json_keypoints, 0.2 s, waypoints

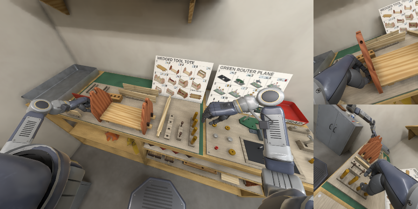R 424 -195 173, 0 18 -98, 4 98 18, 11, tips 15 29 124, 15 66 125, 7 43 74, -10 40 66, -21 39 59. L 460 469 104, 16 -35 -92, -98 5 -19, 0, tips 15 -35 124, 16 -56 125, 7 -45 64, -10 -43 57, -22 -41 52. Base. Head 9 49. Camera 110 13 624, 65 10 -75, 15 -99 0
{"right": {"points": [423.4, -216.4, 291.6, 423.3, -210.5, 170.7, 424.5, -180.0, 176.2], "thumb": [15.1, 28.5, 124.1], "index": [14.8, 65.8, 125.3], "middle": [6.7, 43.4, 74.5], "ring": [-9.9, 39.9, 65.8], "little": [-21.5, 39.2, 59.4]}, "left": {"points": [440.7, 510.3, 214.5, 450.4, 469.2, 101.7, 470.3, 468.2, 105.6], "thumb": [15.3, -35.5, 124.1], "index": [16.0, -56.3, 125.5], "middle": [6.7, -45.2, 64.1], "ring": [-9.8, -42.9, 57.3], "little": [-22.0, -41.4, 52.2]}, "base": [0.0, 0.0, 0.000], "head": [0.151, 0.850]}

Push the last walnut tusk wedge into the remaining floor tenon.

{"right": {"points": [423.4, -216.5, 291.6, 423.3, -210.2, 170.8, 424.5, -180.2, 176.2], "thumb": [14.8, 28.5, 123.9], "index": [14.3, 65.9, 125.1], "middle": [6.6, 43.0, 74.1], "little": [-21.3, 39.2, 59.1]}, "left": {"points": [468.6, 506.3, 217.7, 459.8, 468.0, 103.9, 479.7, 466.9, 104.5], "thumb": [16.2, -43.6, 122.1], "index": [17.3, -47.4, 122.9], "middle": [6.6, -45.1, 64.0], "ring": [-9.8, -43.0, 57.3], "little": [-21.7, -41.4, 52.2]}, "base": [0.1, 0.3, 0.000]}
